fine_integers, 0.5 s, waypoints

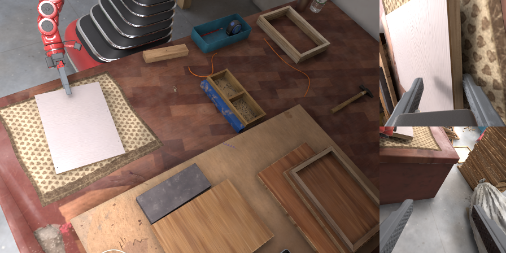R 455 -46 199, 49 68 -55, 87 -40 28, 80. L 428 389 41, 11 79 -60, -9 -59 -80, 53. Camera 624 1158 1042, -43 -36 -83, -81 55 19
45471,-4634,19898,-20279,-15349,-13077,8000,42813,38945,4073,-22105,1580,-751,5299

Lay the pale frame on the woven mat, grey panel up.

45460,-4618,19905,-20285,-15361,-13073,8000,42549,37379,4665,-23482,1693,-740,5271
